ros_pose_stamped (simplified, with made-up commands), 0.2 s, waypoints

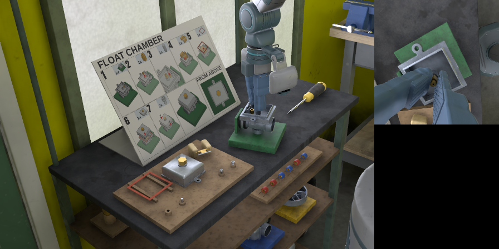R 504 -257 110, -1 0 -100, -82 58 0, 8. Base. Camera 19 759 745, 50 -69 -52, -83 -55 -7
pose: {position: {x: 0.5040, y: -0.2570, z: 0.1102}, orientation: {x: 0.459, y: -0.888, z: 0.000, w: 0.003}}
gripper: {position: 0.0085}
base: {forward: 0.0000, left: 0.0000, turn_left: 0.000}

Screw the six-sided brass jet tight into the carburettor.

pose: {position: {x: 0.5057, y: -0.2554, z: 0.1088}, orientation: {x: 0.218, y: -0.976, z: -0.002, w: 0.003}}
gripper: {position: 0.0080}
